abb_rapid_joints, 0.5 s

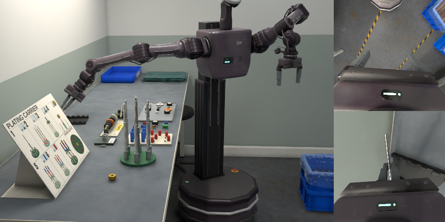R joints 118 88 86 48 43 -13 145, -138 -917 71, -5 -66 -75, 22 72 -65, 10. L joints 129 17 -118 89 -75 37 158, 506 77 231, 0 0 -100, 0 100 0, 110. Torso joints 650. Base. Camera 2021 -1296 659, -87 40 -28, 42 91 -1
T_ROB_R: MoveAbsJ [117.8,87.8,85.5,47.9,43.3,-13.4,144.9], vmax, fine, tool0;
T_ROB_R: g_MoveTo 10.0;
T_ROB_L: MoveAbsJ [128.9,16.9,-118.5,89.4,-75.2,37.1,157.9], vmax, fine, tool0;
T_ROB_L: g_MoveTo 110.0;
Set_torso [649.8];
Set_base [0.0,0.0,0.0];

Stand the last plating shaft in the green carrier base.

T_ROB_R: MoveAbsJ [111.9,61.0,93.2,81.7,38.9,-26.9,117.6], vmax, fine, tool0;
T_ROB_R: g_MoveTo 0.0;
T_ROB_L: MoveAbsJ [128.9,17.1,-118.4,89.7,-75.2,37.0,158.1], vmax, fine, tool0;
Set_base [-0.1,0.0,0.0];
